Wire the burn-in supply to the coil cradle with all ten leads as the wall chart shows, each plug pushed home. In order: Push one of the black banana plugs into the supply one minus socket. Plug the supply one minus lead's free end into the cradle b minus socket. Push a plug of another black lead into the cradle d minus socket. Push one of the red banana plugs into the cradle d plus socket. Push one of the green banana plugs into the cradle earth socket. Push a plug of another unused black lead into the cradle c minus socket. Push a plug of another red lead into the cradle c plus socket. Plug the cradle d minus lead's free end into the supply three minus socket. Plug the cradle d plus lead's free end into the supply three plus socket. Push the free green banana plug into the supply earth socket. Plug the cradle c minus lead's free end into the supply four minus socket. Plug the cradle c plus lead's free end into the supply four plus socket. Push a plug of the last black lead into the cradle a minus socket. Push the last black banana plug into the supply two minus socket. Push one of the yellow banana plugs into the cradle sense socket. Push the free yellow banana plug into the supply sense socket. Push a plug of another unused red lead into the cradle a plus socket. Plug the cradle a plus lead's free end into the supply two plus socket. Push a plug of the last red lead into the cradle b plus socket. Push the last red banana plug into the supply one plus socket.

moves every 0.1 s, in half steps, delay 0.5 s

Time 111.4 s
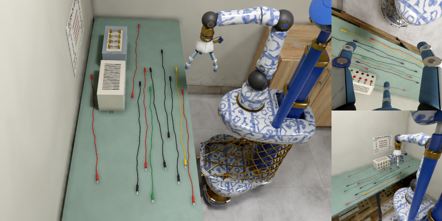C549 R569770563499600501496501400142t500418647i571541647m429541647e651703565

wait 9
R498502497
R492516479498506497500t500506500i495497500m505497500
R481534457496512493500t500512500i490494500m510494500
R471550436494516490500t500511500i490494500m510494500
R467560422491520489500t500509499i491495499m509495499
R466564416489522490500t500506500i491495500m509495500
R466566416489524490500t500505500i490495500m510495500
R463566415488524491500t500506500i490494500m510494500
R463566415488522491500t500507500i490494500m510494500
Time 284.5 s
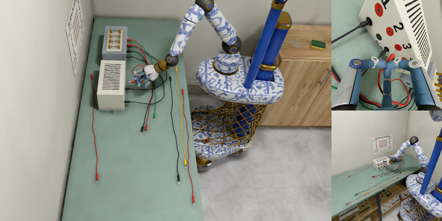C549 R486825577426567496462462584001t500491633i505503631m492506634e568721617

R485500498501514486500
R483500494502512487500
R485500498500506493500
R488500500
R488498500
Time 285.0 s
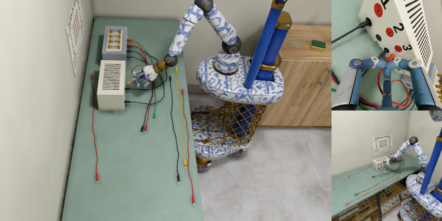C549 R486825577426567496462463585001t500491633i505503631m492506634e568721618

hold
R496500500
Rt500506496i496498497m507494494
Ri496497497m508494494
R498500501499500503500t500508494i493496495m510493492
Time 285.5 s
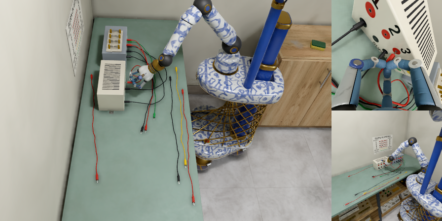C549 R482825576431573502465465587001t500491633i505503631m492506634e567722615

R498500504501498513500t500513491i488493490m516490486
R498500504501494525500t500515488i484491486m519487482
R498502504500490531500t500516488m519487481
R497502502497490530500t500514489i486491487m518488483
R493500500497492523500t500513490i487492489m517489485
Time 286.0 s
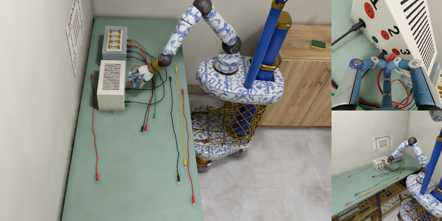C549 R481826576431572502465465587001t500491633i505503631m492506634e566723615

R488500500498496515500t500515489i486491487m518488483
R486500499t500516487i484491485m520487481
R481498500500498504500
R477498500
R475500501
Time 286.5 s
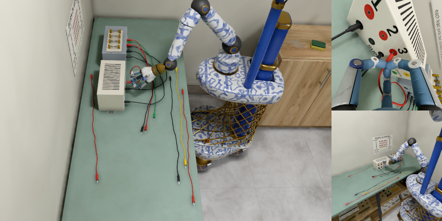C549 R481825576417556496468459585001t500491633i505503631m492506634e564724615

R477500500
hold
hold
R498500504i485491486
R508500505t500510491i491494491m514491487
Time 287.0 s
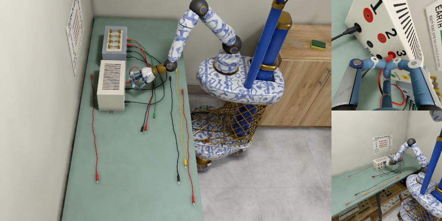C549 R479825576415552494468457585001t500491633i504503630m491506634e562726616

R509500504500502500500t500499497i503501499m502498495
R507500503t500491499i511506502m493503499
Rt500490499i512507502m491504499
Rt500491501m491504502
Rt500497501m496502501
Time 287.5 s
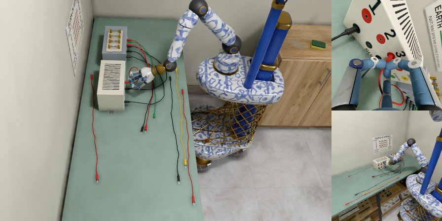C549 R478825576414551494468457585000t500491634i504503631m491506634e562726616

hold
R502500499t500501500
hold
hold
hold
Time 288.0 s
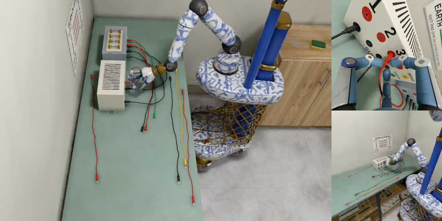C549 R479825576414552495469457585022t500480632i516509632m484509633e562726616

R516480500501500490500
R533460501502500480500
R550452498501498474500
R553458491501494474500
R544472480502482480500
R533486473502468487500
R526498470501462490500
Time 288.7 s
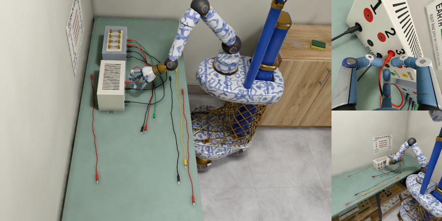C549 R482823576417556495467458585022t500481633i517509632m484509633e564724616

R525504471501462490500
R524510469502460492500
R523516472503460493500
R521520473503460493500
R520522474502460492500
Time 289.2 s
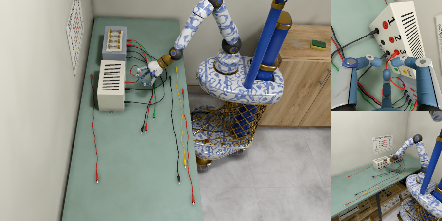C549 R493816572429569484447464577022t500481633i517509632m484509633e580713617

R518526475505460492500
R518526475503460493500
R520526474503460493500
R518524475504460495500
R518524473506460494500
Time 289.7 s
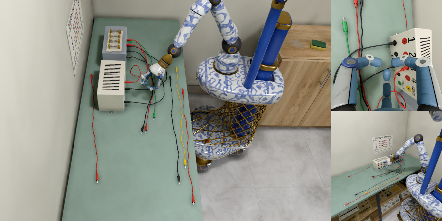C549 R500820563444574463422466552022t500481633i517509632m484509633e578714623

R518524473506460494500
R518522473505460497500
R520522472505462497500
R522520470505462497500
R522520470508462498500
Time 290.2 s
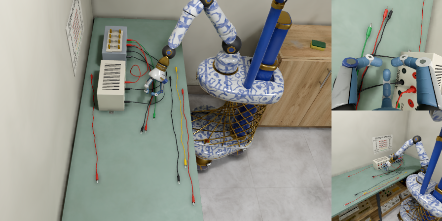C549 R506827556464579450407469519022t500481633i517509632m484509633e569719629

R520518472508462498500
R518514473506466499500
R511508484503480501500
R506502494500492500500
hold
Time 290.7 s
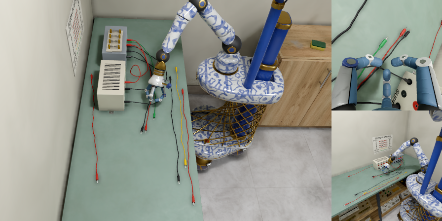C549 R512833548486583446406472483022t500481633i517509632m484509633e562725627

hold
hold
hold
R497522488500498500500t500505500i496498500m504498500
R494542478t500502499i497499499m503498499
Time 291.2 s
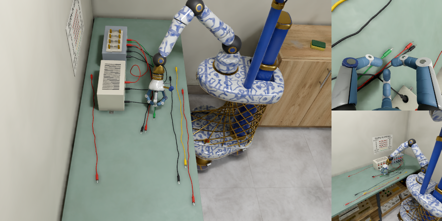C549 R515836544497585447411474463022t500481633i517509632m484509633e558729623

R494548478500498500500t500501500i499499500m502499500
R497538483501498502500t500500499i499500500m501499500
R499532487t500503499i497498498m503498498
R501528490t500499500i500500501m501500500
R500516496t500501500i498499499m503498499
Rt500501501i500500501m499500501
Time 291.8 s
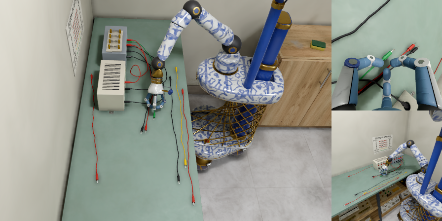C549 R514843540498585447411474462017t500483632i514508632m486508632e554735620

Rt500501500i498499499m500499500
Rt500503499i496498498m502498499
Rm503498499
hold
Rt500502499i498498499
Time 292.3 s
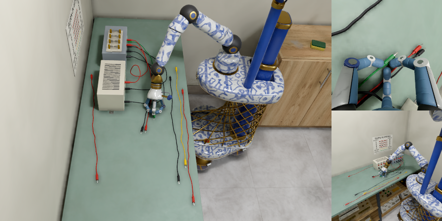C549 R514848538497585447412473461013t500484632i513508632m490507631e552738618

Ri498498500m501498500
hold
hold
R502492499t500502499i498499500
R502480499
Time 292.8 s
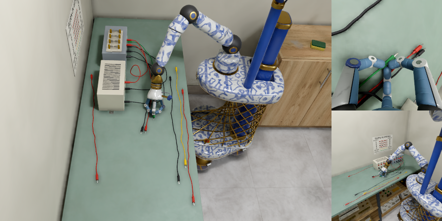C549 R514848538497585448412473461008t500487631i510506630m492506630e552738618

R502464503t500503499i498499499m502497498
R501450509t500504499i498499499m503497498
R501442513t500503499
R499442514t500503498
R501462509t500504497i498499499m504496496
Rt500505497i497498499m505495496
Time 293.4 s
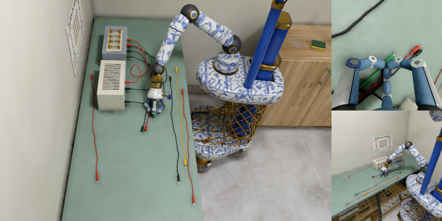C549 R514845538498585447412473461006t500487631i508505630m492506631e553737618

R500498500
Rt500505497i497498499m506494496
Rt500503499i500501501m503496498
Rt500503498
R501492509499508498500i500501500
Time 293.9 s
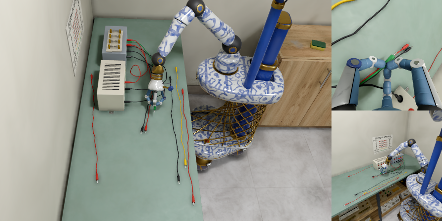C549 R514833541497585447412473461004t500488632i507504629m492506631e559729621

R505476527497520499500t500504498m504495497
R508464544498530501500t500504497i498499499m505494496
R509458550498536501500i499500500m504495497
R508458551497538499500
R505460555497538499500i498500499m505494496
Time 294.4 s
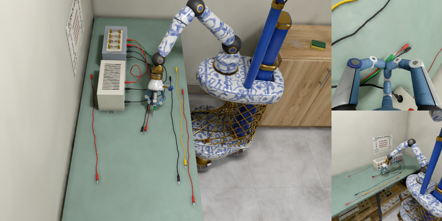C549 R514833541497585447412474462003t500488632i506503630m492507632e559729621

R502464555498536501500t500505497i497499498m506494495
R500468551498534501500t500506496i496498497m507493493
R498472550498530501500t500507495i495498496m508492492
R496476547498528501500t500509495i493497496m510492492
R494480548498530501500t500508496i495498497m508493494
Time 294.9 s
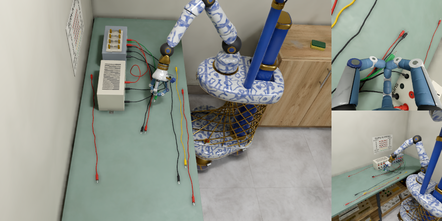C549 R516823553481583448404473490003t500488632i506503630m493507632e571718627

R490484557498536501500t500507496i496499498m507493495
R487488564498538501500t500508495i495498496m509492493
R483492564498538504500t500509494i493497495m510491492
R480500563499538503500m510491491
R478506565499538503500
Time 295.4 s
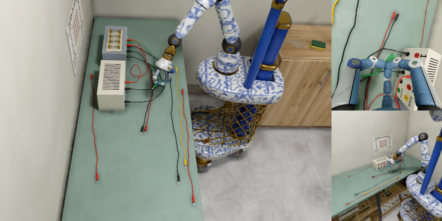C549 R515815567466582454406472519001t500489633i505502629m493507632e586710630

R473510560499538503500m509491492
R469516556499540503500t500507495i495498496m508492493
R465522547500538504500t500508494i494497495m509491492
R466524537502534503500t500509494i493497495m510491491
R465528531501530502500
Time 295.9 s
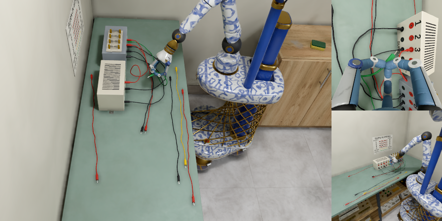C549 R510813584450580467419471551001t500490633i505502630m493507633e594706630

R462530523499530503500
R461538521500528504500
R458544516502520503500
R460550510501512502500
R460554503
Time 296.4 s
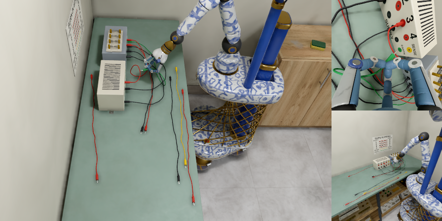C549 R501818597440579485441470575001t500490633i505502630m493507633e591708625

R462554499
R467550496
R477536497
R490518499t500508495i494497496m509491493
R497504499500500500500t500507496i495498497m508492494
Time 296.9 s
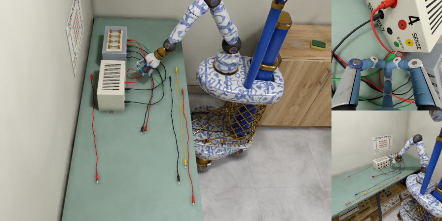C549 R490829602437577496456469584001t500490633i505502630m493507633e577714621

hold
hold
hold
R490500499502510499500e498504480
R480500498501520497500e498506457
